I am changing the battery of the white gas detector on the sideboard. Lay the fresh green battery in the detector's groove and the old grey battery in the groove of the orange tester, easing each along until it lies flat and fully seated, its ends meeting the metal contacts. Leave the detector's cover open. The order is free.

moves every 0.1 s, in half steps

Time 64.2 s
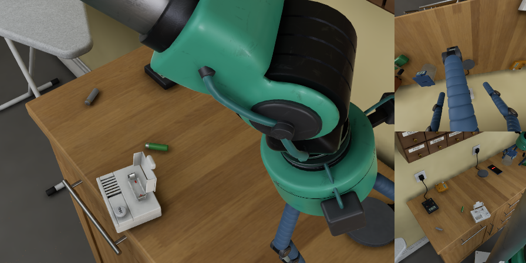C548 R536628327532594515410525536128e401497326

R500500500500500500460
R499502506500498500460
R498506516498496498460
R496514536495492497500
R493522558491488494460
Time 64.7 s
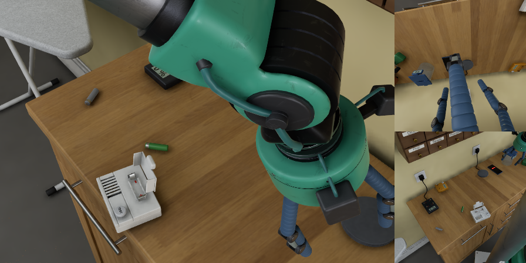C548 R536630332533593514409527532087e401497327

R490530582490482492460
R488538600488478491460
R488544610490474492460
R489546614492472492460
R487546614493472494470
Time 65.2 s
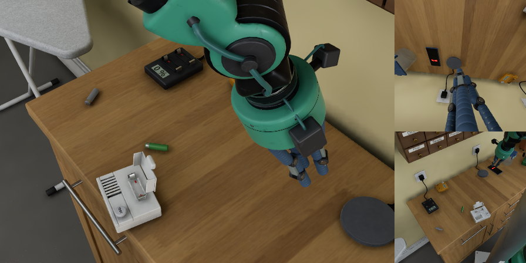C548 R533641359537592512407536509008e402499333

R485548615495472495500
R489548616497470495500
R487546614497470495500
R489546614497472495500
R487548616495472495500
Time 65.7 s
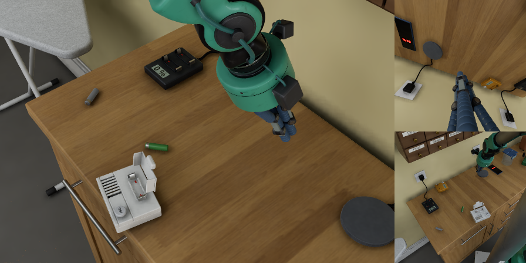C548 R530654389537592516410539483002e410503343

R487544614495470495500
R489544616497470495500
R489546614497472495500
R487548614497472493500
R487546616499474494500
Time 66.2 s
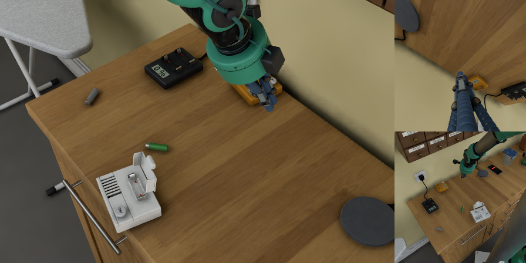C548 R526666418537591520419542459002e418509356

R489546614499474496500
R489546614499474496500
R489546614501474496500
R488544608501478496500
R491538594501480496500
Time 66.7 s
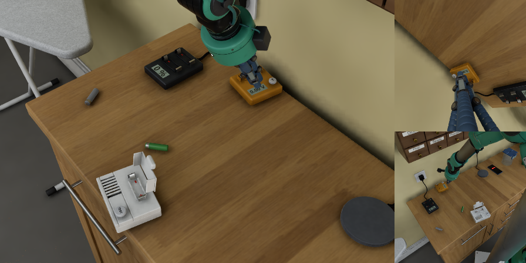C548 R523677447535590526431544442002e426518372

R494528572500484498500
R496516546502490498500
R499508524502494498500
R498504508
R500500502
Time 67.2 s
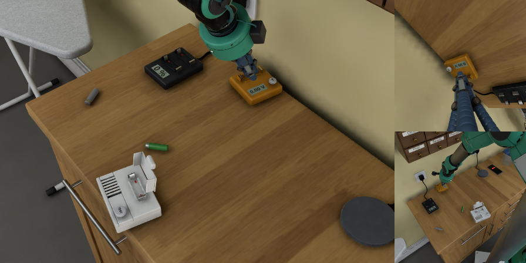C548 R522681456534589529436545438002e429522378

hold
hold
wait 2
R505508503
R510518508
R513530513
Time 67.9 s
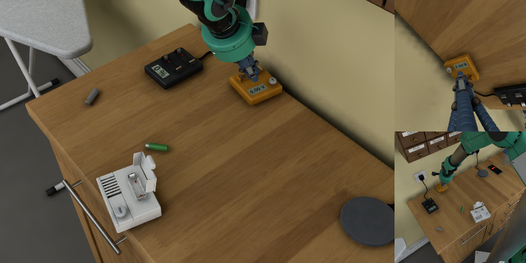C548 R523684457534589529436545438002e430524379

R513534513
R508530508500500500500
R503524503
R497510497
R490504492
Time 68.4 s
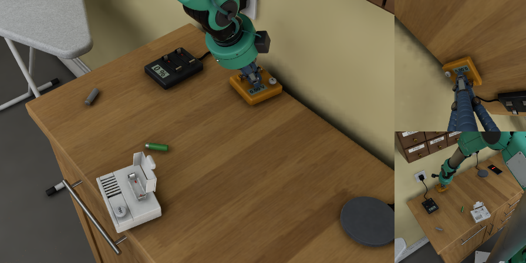C548 R525689459534589529436545438002e434528382

R479504485
R472504477
R467504474
R465504472
R465504472
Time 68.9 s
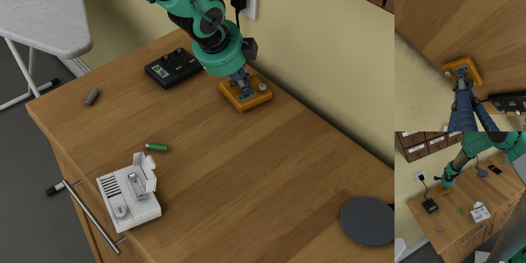C548 R518689453535589530436546438002e430525379

R465504472
R465504472
R465504474
R465504472
R463504471
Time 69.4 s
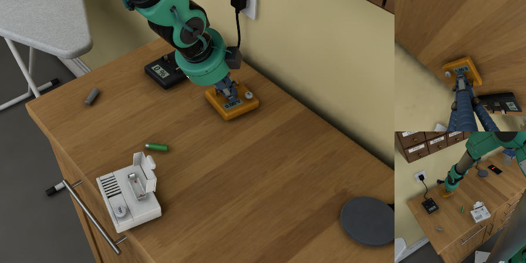C548 R509689446535589530436546438002e426521376

R463504471
R465504472
R465504472
R465504472
R465504472
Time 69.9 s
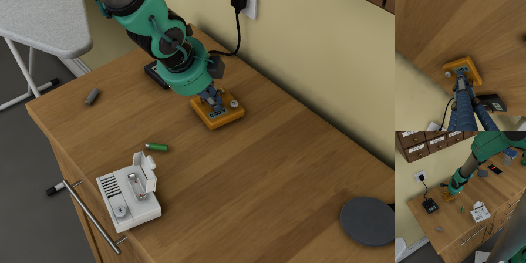C548 R501689440535589530436546438002e421518372

R465504472
R463504471
R465504474
R472504477
R481504484
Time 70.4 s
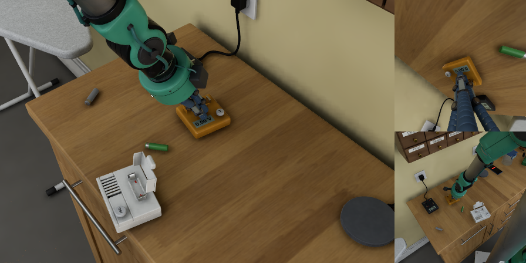C548 R493689434535589530436545438002e416515368

R488504489
hold
hold
hold
R499494494500500502500
R500482490500500502538
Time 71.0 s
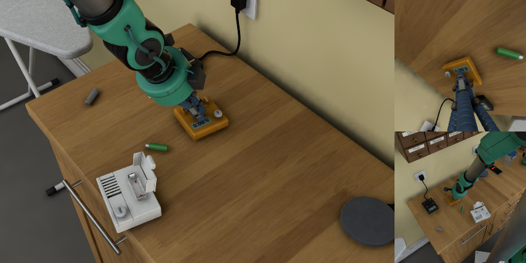C548 R492689433534589529436545438002e415515367

R488462491499500504500
R466452497499500506500
R434450510500500508500
R407460522500500510500
R388468533500500510500
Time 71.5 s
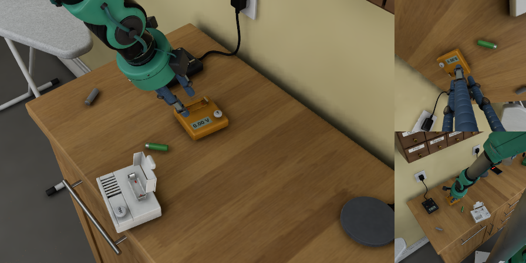C548 R480678433530591529433541438040e403508360

R381476537502500511500
R379486539504500511500e446488484
R377498538506500511500e453492490
R375512538506500511500e464498498
R379518539506500511500e467500509
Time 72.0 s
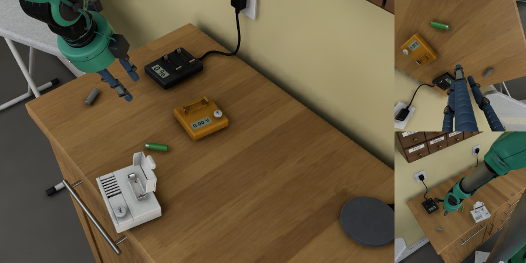C548 R450676443523592531430538440040e390504358

R388524535504498511500e476504515
R405524532504498509500e482506518
R429522523
R452514514503500505500
R475506509
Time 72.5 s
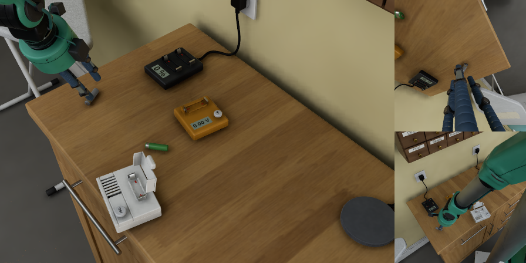C548 R429681449517592534428535440040e386505361

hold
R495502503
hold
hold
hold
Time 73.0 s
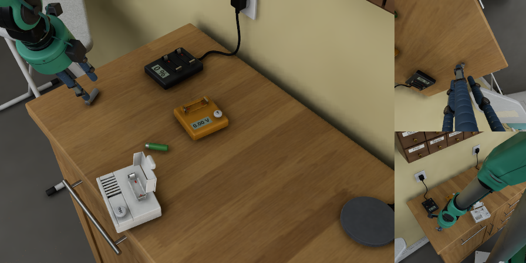C548 R428681449517592534428535440040e386505362

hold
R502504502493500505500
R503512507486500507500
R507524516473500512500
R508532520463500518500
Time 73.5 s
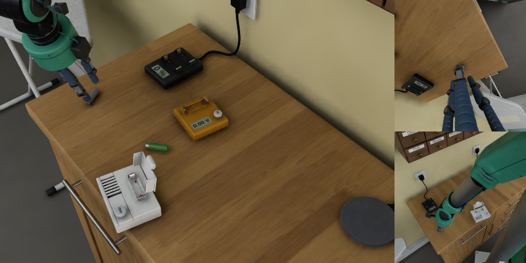C548 R428684451512596525426525437040e389507368

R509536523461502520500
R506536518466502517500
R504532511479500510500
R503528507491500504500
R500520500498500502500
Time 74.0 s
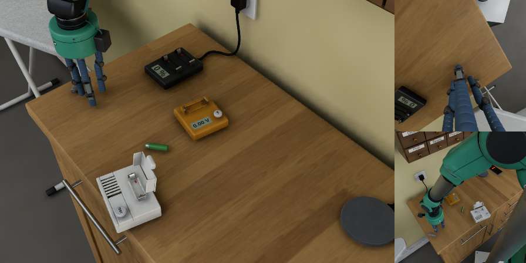C548 R430693455500600500424500435040e398515387

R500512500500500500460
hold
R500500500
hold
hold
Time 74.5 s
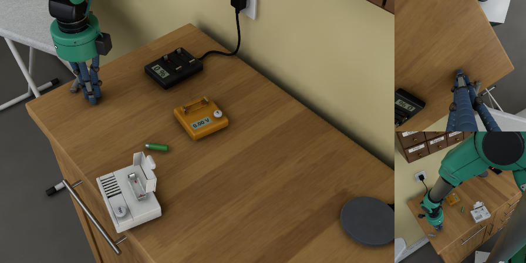C548 R430695455500600500424500435002e398516388

hold
hold
hold
R498488502500500500538
R493478505500498500500
R483464513507494497500
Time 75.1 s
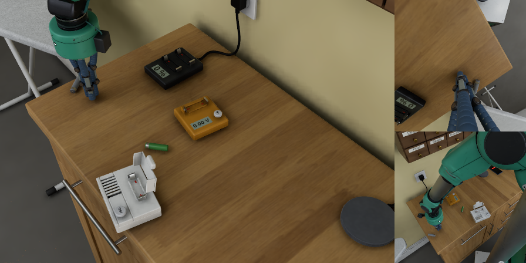C548 R429692455500600500424500434007e397515387

R471460522511490496500
R459464530518484494500
R454478533521482490500
R461488528518484492500
R473492519513490495500
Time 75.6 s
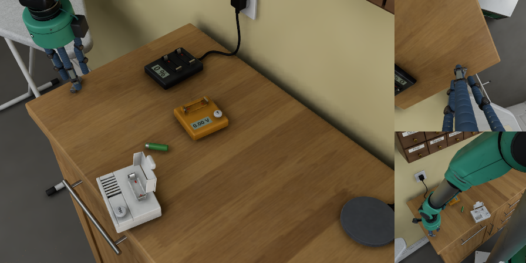C548 R419685462506599515434515426040e389510379

R488496510
R496498501502498500500
hold
hold
hold
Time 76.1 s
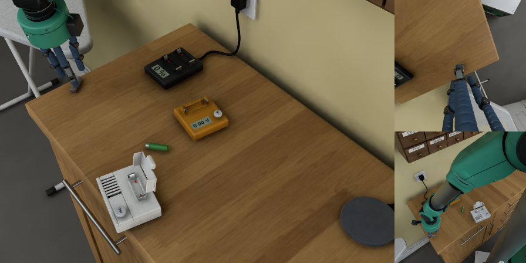C548 R418685463506598518436517425040e388510378

hold
hold
R502506502493500503500
R503516507487500505500
R504528511480500508500
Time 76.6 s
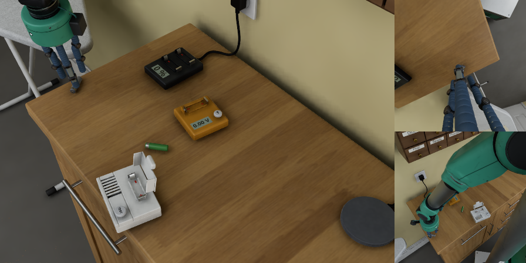C548 R418687464504599512435511425040e389511382

R504534509476502507500
R505532507480502506500
R501528504
R500518500498500502500
R500514500
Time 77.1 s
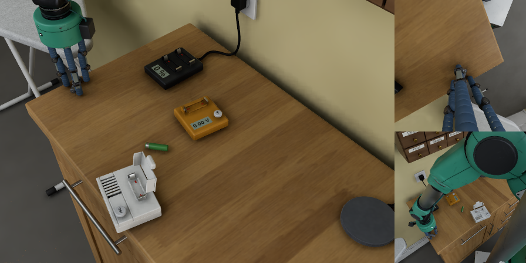C548 R419694466500600500435500424040e393517394

hold
hold
hold
R500500500500500500460
hold
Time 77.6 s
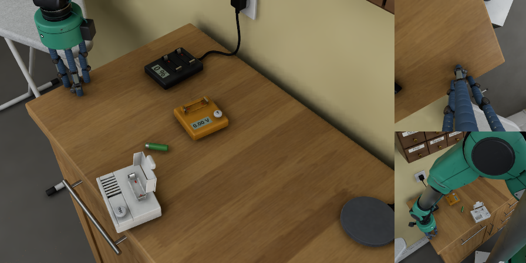C548 R419695466500600500435500424040e394518394

hold
hold
hold
hold
hold
hold
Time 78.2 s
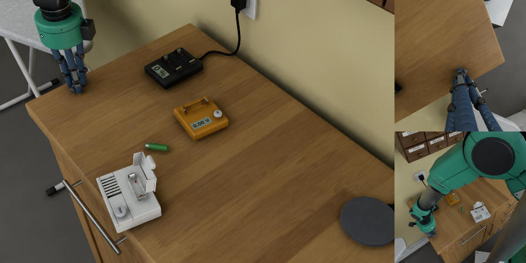C548 R419695466500600500435500424021e394518394

R502490500500498498500
R505478497502494498500
R516464493507482495500
R529456488512466492500
R545454483516450485500
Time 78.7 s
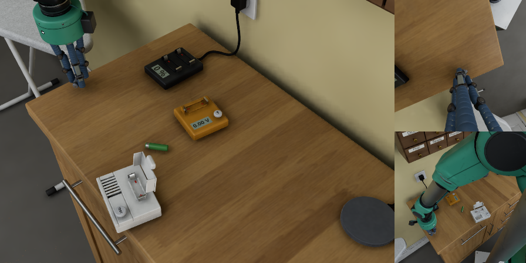C548 R422688465503600505445506417021e392513387

R554458477519440480500
R560462477520436476500
R562462477519434471500
R564468477513432468500
R567474476507432467500
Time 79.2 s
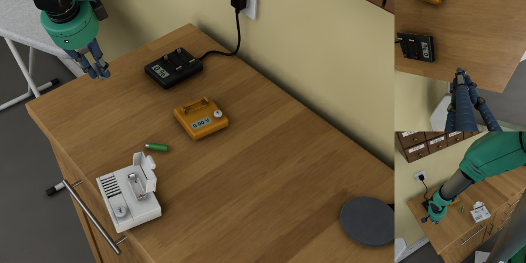C548 R438678459515595527503527404021e391507370

R569482476499434469500
R571486477493436468500
R575492476487434468500
R580496473482432469500
R584500471480432469500
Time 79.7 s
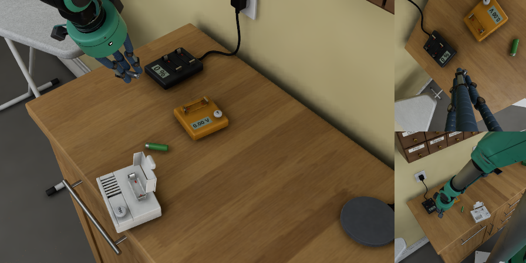C548 R456675453522592532563512423021e396506365

R584502471478432469500
R587506470478432469500
R591508469476434470500
R584508471477440474500
R571506475480450477500
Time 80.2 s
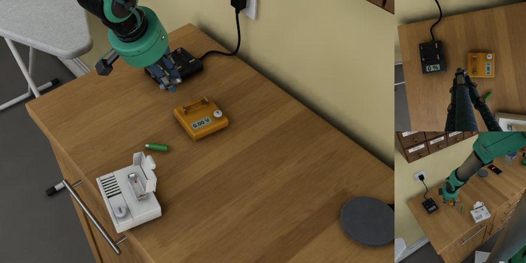C548 R478677446527592530594481473021e405508367

R553506483487464483500
R534502487490476490500
R516502493495488495500
hold
hold
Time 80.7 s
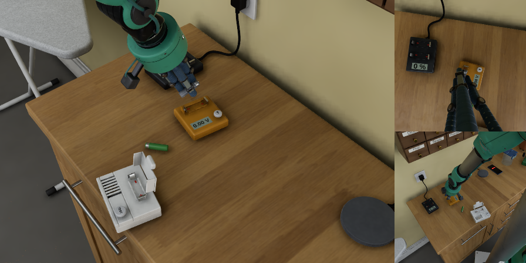C548 R486678443529591529596472493021e409509367

R500498502
hold
hold
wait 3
R502502498497500505500
R505504497495498513500
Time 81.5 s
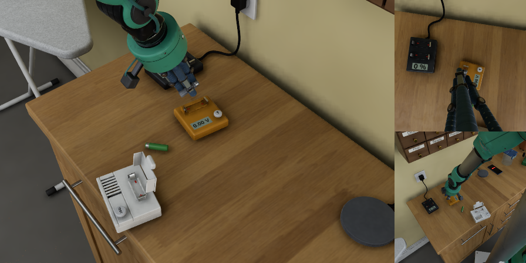C548 R486678443528592528596472493021e409509367

R507510497490498525500
R507514497486496534500
R509516498485496540500
R511516498485496542500
R511514496485496542500
